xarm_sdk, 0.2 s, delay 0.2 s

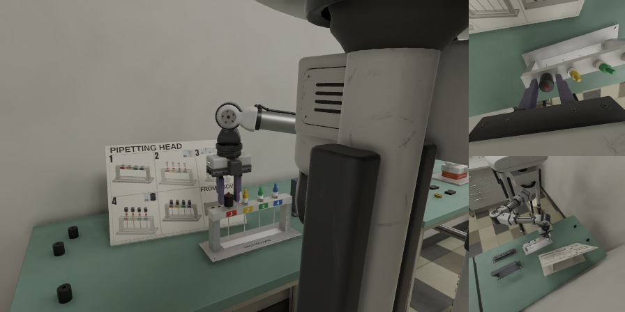R 627 -53 154, 1 0 -100, -12 -99 0, 35. Base. Camera 11 322 449, 82 -52 -24, -54 -84 1
arm.set_servo_cartesian([626.7, -53.3, 154.1, 179.9, -0.5, -7.0])
arm.set_gripper_position(272)
base.move(0.0, 0.0, 0.0)

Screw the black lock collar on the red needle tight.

arm.set_servo_cartesian([626.1, -53.1, 153.6, 179.9, -0.5, 21.7])
base.move(-0.1, 0.0, 0.0)
